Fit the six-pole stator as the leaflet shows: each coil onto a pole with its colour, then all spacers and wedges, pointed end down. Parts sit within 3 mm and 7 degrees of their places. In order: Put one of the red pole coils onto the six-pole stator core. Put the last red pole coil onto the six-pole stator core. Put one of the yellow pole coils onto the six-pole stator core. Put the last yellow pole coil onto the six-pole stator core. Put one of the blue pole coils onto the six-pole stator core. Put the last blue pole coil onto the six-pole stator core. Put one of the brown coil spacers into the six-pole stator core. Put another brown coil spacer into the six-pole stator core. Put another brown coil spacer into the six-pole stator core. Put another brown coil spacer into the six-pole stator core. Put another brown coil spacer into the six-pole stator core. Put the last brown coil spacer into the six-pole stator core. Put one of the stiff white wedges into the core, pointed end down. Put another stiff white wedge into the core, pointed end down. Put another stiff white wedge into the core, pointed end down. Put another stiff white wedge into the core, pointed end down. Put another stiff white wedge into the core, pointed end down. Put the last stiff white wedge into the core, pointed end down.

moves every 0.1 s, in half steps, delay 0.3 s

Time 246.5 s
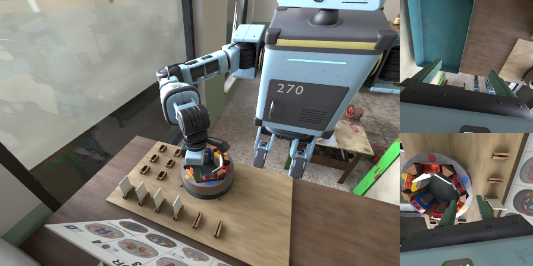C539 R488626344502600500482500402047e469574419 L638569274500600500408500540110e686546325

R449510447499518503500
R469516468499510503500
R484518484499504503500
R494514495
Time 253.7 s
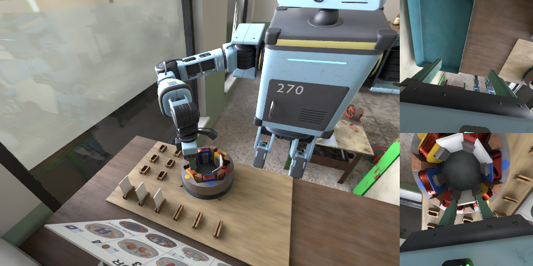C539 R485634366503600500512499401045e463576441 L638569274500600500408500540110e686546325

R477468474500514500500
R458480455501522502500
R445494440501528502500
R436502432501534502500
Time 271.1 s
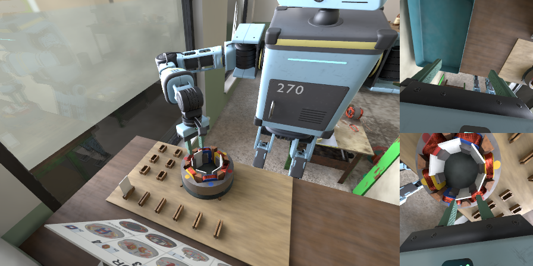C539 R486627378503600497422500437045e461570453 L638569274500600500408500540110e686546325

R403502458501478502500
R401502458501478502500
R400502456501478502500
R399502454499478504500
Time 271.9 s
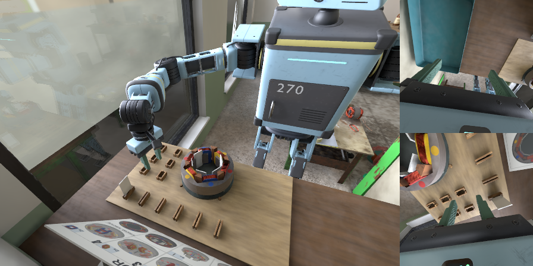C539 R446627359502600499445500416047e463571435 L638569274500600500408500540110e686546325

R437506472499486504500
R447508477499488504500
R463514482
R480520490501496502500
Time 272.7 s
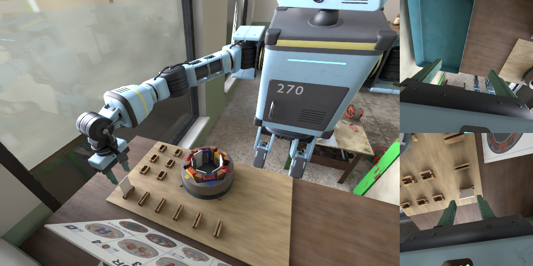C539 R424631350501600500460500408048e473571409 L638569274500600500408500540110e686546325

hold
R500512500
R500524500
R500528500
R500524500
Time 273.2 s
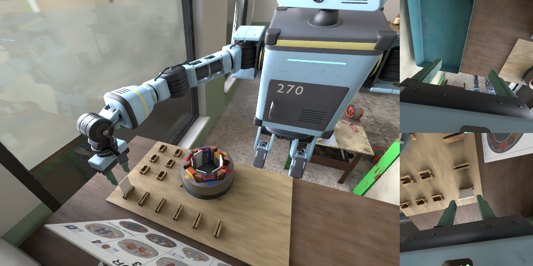C539 R424631350500600500460500408048e473571409 L638569274500600500408500540110e686546325

R500514500
R500504500498498501500
R500500500
R500500500500500500482
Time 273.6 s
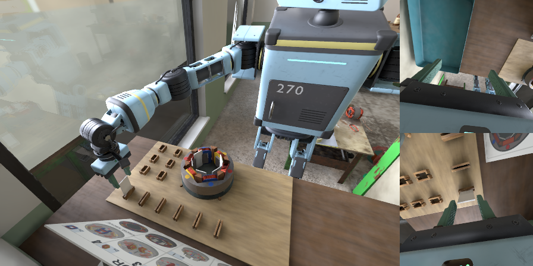C539 R424636350500600500460500408048e474574408 L638569274500600500408500540110e686546325

hold
R500500500
hold
hold
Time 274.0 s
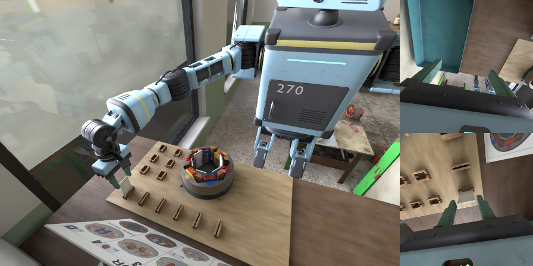C539 R424636350500600499461499408048e474574409 L638569274500600500408500540110e686546325

hold
hold
hold
hold
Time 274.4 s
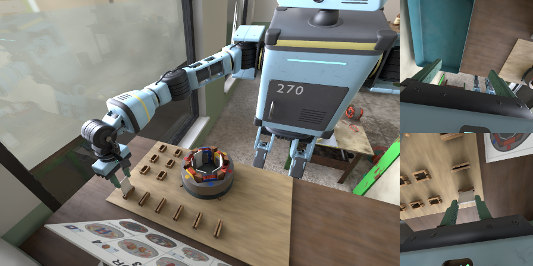C539 R424636350500600499461499408039e474574409 L638569274500600500408500540110e686546325

hold
R500482500
R500460500
R500430500
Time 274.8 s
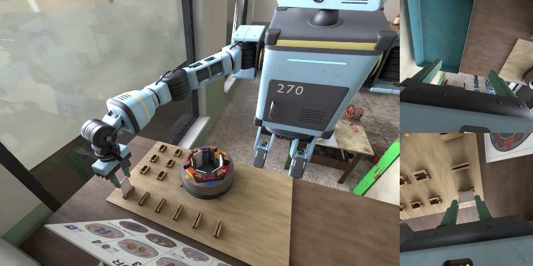C539 R424636350500600499461499408039e474574409 L638569274500600500408500540110e686546325

R501410502
R504402501500502500500
R511410503500506500500
R530434509500516500500
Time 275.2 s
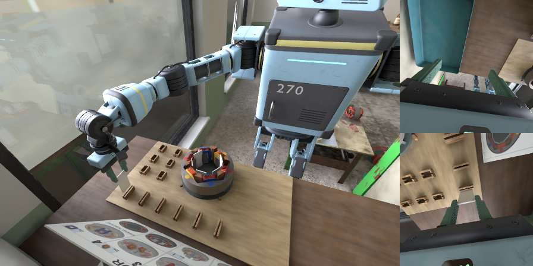C539 R424623350500600499461499408039e472567411 L638569274500600500408500540110e686546325

R548460518501526497500
R563480526501536497500
R579492530499544498500
R592500532499550498500
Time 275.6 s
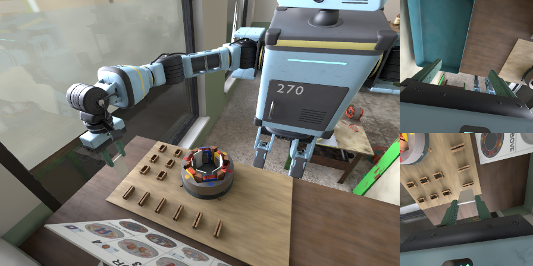C539 R430608352500600499450499413039e468562419 L638569274500600500408500540110e686546325

R599502536499556498500
R604500536499558496500
R604502538499560496500
R604502538499560496500
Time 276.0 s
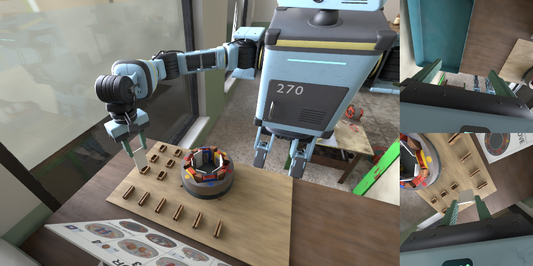C539 R448607359499600499423498436039e463564434 L638569274500600500408500540110e686546325

R606502538499558498500
R606500536499558498500
R604500536499560498500e499494517
R604502536499560498500
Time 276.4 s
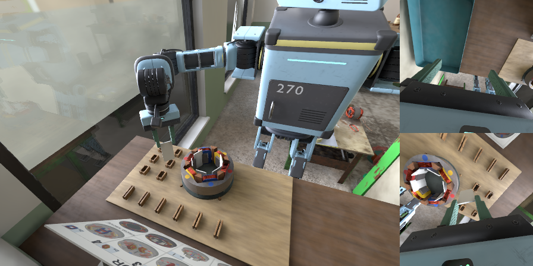C539 R471607367500600497403499475039e461565444 L638569274500600500408500540110e686546325

R604502536497558499500
R597514534499554498500
R574532529499540498500
R552546523499526498500
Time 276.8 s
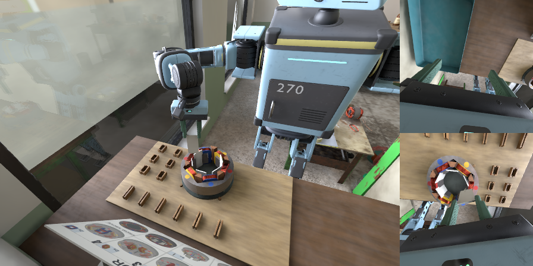C539 R493607375498600496402499519039e461565446 L638569274500600500408500540110e686546325

R526544517
R509532508499504498500
R503516501
hold
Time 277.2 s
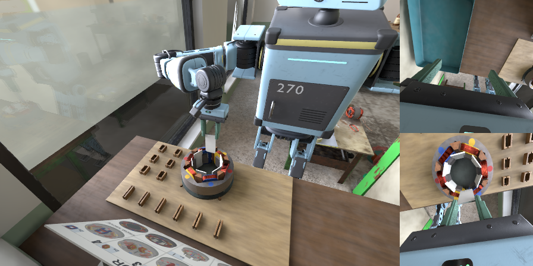C539 R504615380498600496408500539039e461568445 L638569274500600500408500540110e686546325

hold
hold
hold
hold
hold
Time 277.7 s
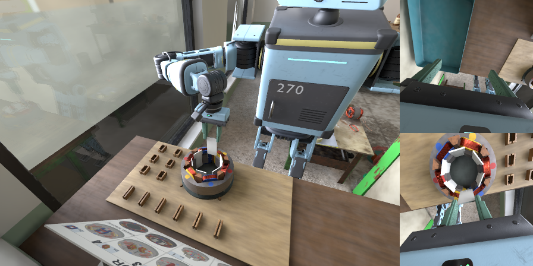C539 R505617380499600496408501540039e461568446 L638569274500600500408500540110e686546325

R499500504
R500502506501500502500
R499506504
R501512502
R500518500
R500524500
R500534500
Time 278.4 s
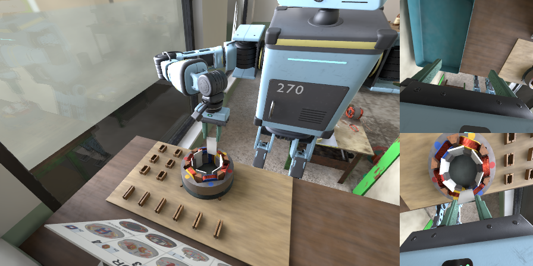C539 R505618381498600496408500540039e461569446 L638569274500600500408500540110e686546325

R500542500
R500548500
R500548500
R500538500e500506500
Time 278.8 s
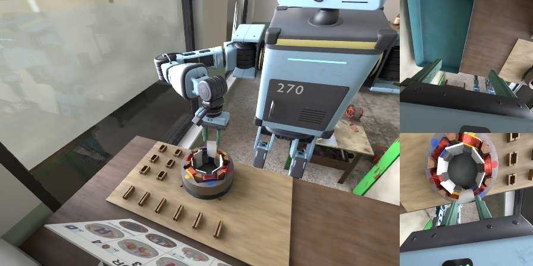C539 R505624381498600496408500540039e462571446 L638569274500600500408500540110e686546325

R500528500
R500514500
hold
hold
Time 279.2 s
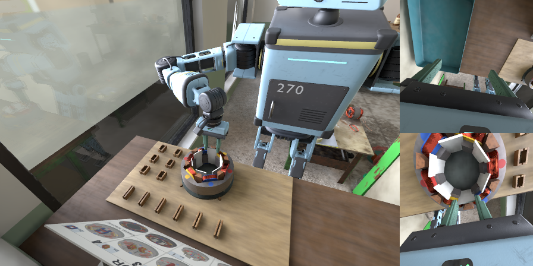C539 R505633381498600496408500540039e462573446 L638569274500600500408500540110e686546325

hold
hold
R500500500500500500510
R500500500500500500506
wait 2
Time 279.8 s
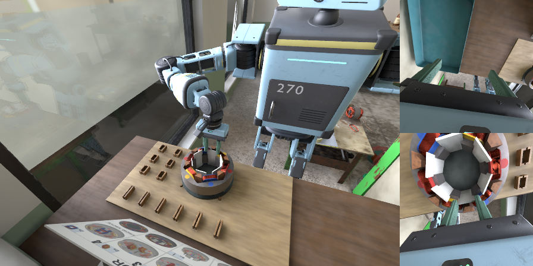C539 R505634381498600496408500540039e462574446 L638569274500600500408500540110e686546325

R500492500
R500480500
R499462498
R499444496
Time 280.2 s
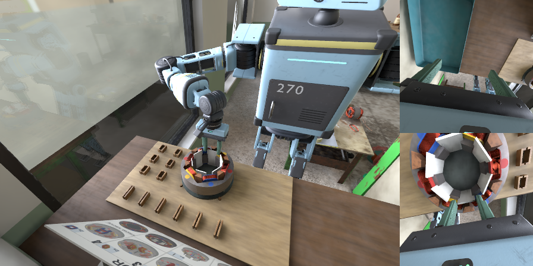C539 R505634381498600496408500540045e462573446 L638569274500600500408500540110e686546325

R497430490502500499511
R493426485504500499500
R491428480503500497516
R490434476503500497500
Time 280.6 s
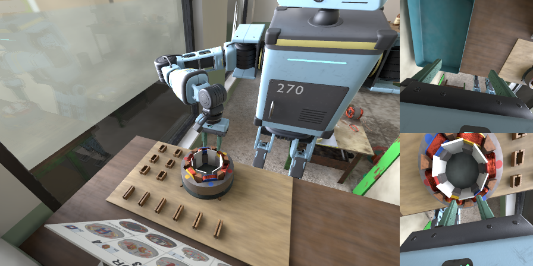C539 R505624381498600496408500540045e461570446 L638569274500600500408500540110e686546325

R491448480504500499503
R496466487
R498482492
hold
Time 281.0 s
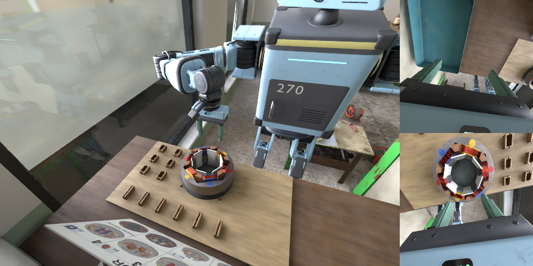C539 R503609376500600498408501540070e462566441 L638569274500600500408500540110e686546325

hold
R500500500
hold
hold
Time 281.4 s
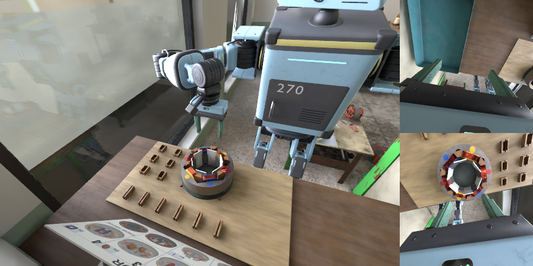C539 R502606375500600499408500539070e462565440 L638569274500600500408500540110e686546325

hold
hold
hold
hold
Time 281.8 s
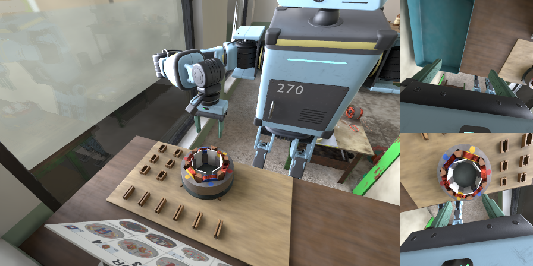C539 R502606375500600499408500539070e462565440 L638569274500600500408500540110e686546325

hold
hold
hold
hold
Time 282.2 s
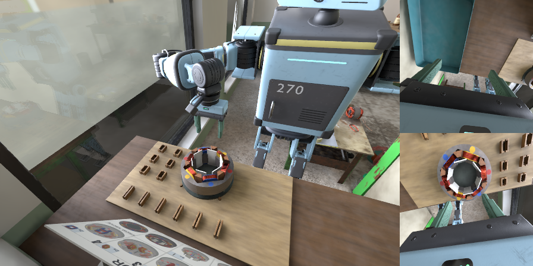C539 R502606375500600499408500539070e462565440 L638569274500600500408500540110e686546325

done
